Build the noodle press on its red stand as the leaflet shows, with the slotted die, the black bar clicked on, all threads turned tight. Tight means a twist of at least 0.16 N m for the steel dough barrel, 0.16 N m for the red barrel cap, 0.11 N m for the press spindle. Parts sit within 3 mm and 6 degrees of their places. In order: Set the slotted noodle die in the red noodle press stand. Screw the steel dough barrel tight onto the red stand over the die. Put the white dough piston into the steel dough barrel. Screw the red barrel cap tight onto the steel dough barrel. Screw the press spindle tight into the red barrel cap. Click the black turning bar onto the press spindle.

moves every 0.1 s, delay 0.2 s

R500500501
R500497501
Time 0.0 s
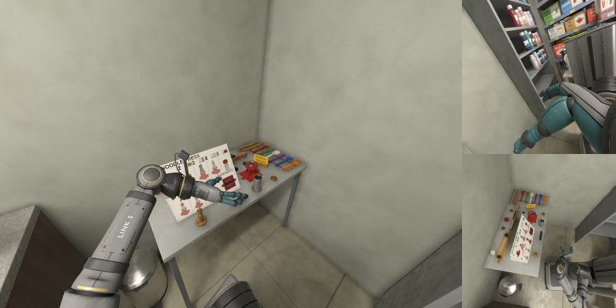C530 R497580337563539567570510429080t513490603i518589604m503590605e446593253 E452530

R500491501e500491500
R501482501e500482500
R501474501e500475501
R501471501e500473501
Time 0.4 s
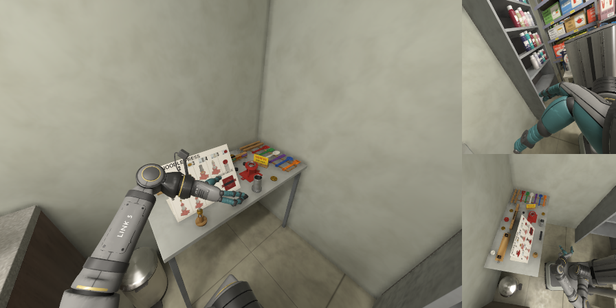C530 R497580337563539567570510429080t513490603i518589604m503590605e446593253 E452530

R500471501e500473501
R500473501e500473501
R500477501e500475500
R500484502e500480499
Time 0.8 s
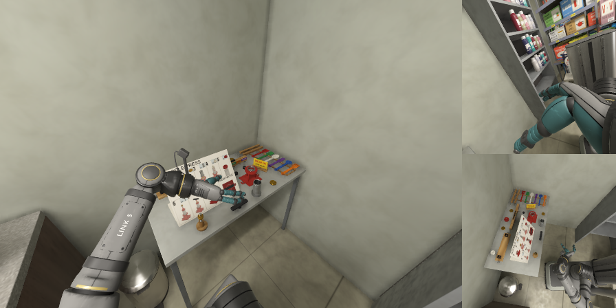C530 R497579337563539567570510429080t513490603i518589604m503590605e446593253 E452530

hold
R500498501
hold
hold
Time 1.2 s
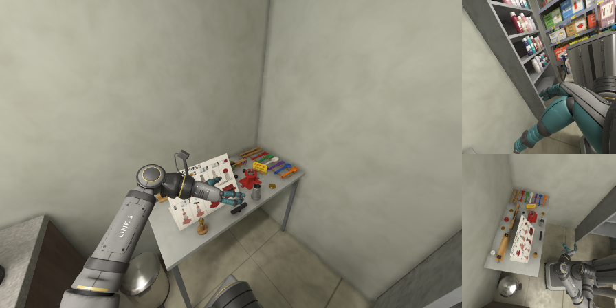C530 R497580337563539567570510429080t513490603i518589604m503590605e446593253 E452530

hold
E505502
E525512
E556526
E590542
E617554
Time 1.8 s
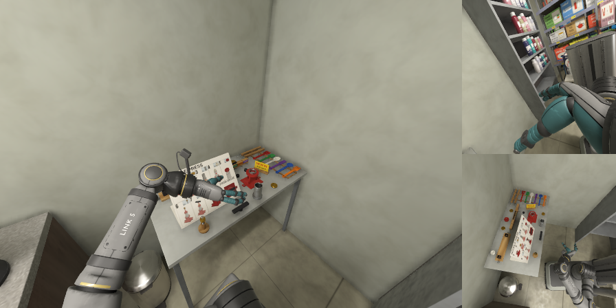C532 R503579337566539564566510426080t513490603i518589604m503590605e448592255 E455532

E631561
E629560
E611551
E579537
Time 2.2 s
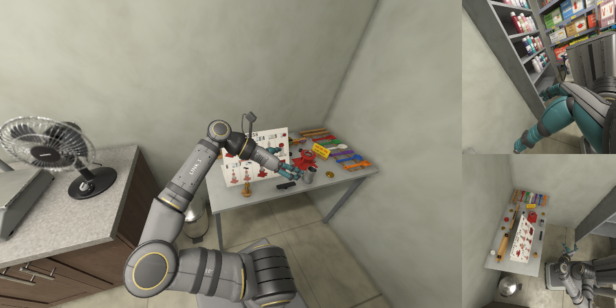C545 R554574325588539526524510403080t513490603i518589604m503590605e467587278 E483545

hold
hold
hold
hold
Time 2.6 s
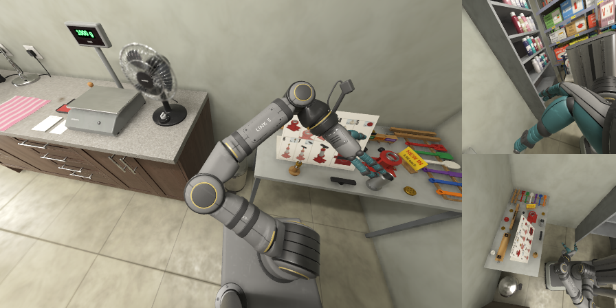C554 R583571303592539495491510401080t513490603i518589604m503590605e485584288 E502554

hold
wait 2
B501498500
B503493498
B506485496
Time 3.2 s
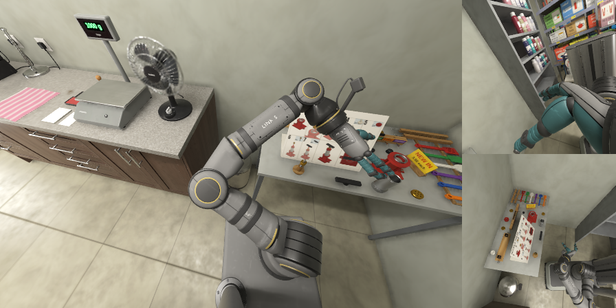C554 R584571303592539494490510401080t513490603i518589604m503590605e486584288 E503554

B509477494
B513468493
B516461491
B519454489
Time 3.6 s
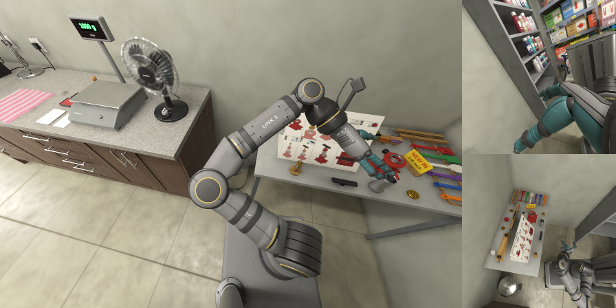C554 R584571303592539494490510401080t513490603i518589604m503590605e489584289 E503554

R502500501 B521449487
B522444486
B524440486
B525437485
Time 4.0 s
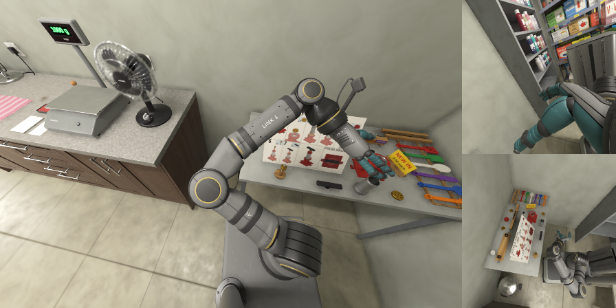C554 R584571302592539494490510401080t513490603i518589604m503590605e490584290 E503554

B526435484
B526435484
B525436485
B524438485
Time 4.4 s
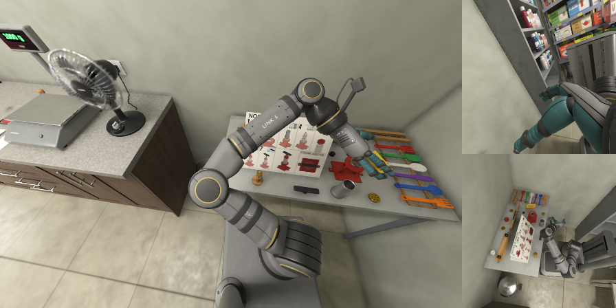C554 R584571302592539494489510401080t513490603i518589604m503590605e490584290 E503554

B524441486
B523445487
B520450488
B517456489
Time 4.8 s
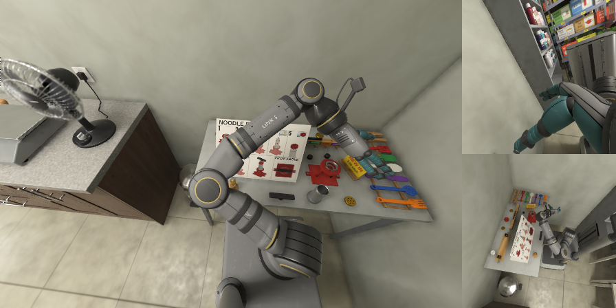C554 R584571302592539494489510401080t513490603i518589604m503590605e489584289 E503554

B515463491
B512471493
B509479495
B505487497
